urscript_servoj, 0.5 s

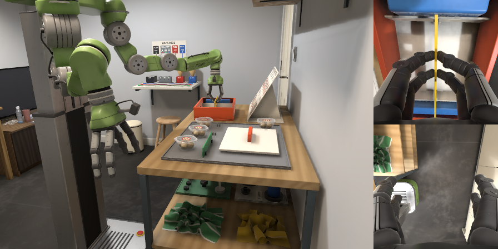R joints 45 -21 96 35 55 -131 93, 417 -486 139, 18 0 -98, 3 -100 0, 126, tips 18 -74 147, 18 74 147, -18 74 147, -18 -74 147. L joints 41 29 50 20 53 -128 8, 513 530 90, 3 -14 -99, -100 -4 -2, 0, tips 18 6 145, 18 -7 146, -18 -6 146, -18 7 146. Torso joints 739. Base. Camera 747 -1057 412, -24 93 -28, 97 25 -3
servoj([0.7848, -0.3610, 1.6837, 0.6145, 0.9592, -2.2778, 1.6179]) # right
rq_move(0) # right
set_thumb([0.018, -0.074, 0.147]) # right
set_index([0.018, 0.074, 0.147]) # right
set_middle([-0.018, 0.074, 0.147]) # right
set_ring([-0.018, -0.074, 0.147]) # right
servoj([0.7134, 0.4999, 0.8785, 0.3415, 0.9236, -2.2335, 0.1456]) # left
rq_move(255) # left
set_thumb([0.018, 0.006, 0.145]) # left
set_index([0.018, -0.007, 0.146]) # left
set_middle([-0.018, -0.006, 0.146]) # left
set_ring([-0.018, 0.007, 0.146]) # left
set_torso([0.739])
set_base([0.000, 0.000, 0.0000])

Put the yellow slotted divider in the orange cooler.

servoj([0.7090, 0.4972, 0.8676, 0.3477, 0.9153, -2.2225, 0.1337]) # left
set_thumb([0.018, -0.020, 0.129]) # left
set_index([0.018, 0.031, 0.118]) # left
set_middle([-0.018, 0.031, 0.117]) # left
set_ring([-0.018, -0.031, 0.118]) # left
set_base([0.000, 0.000, 0.0003])
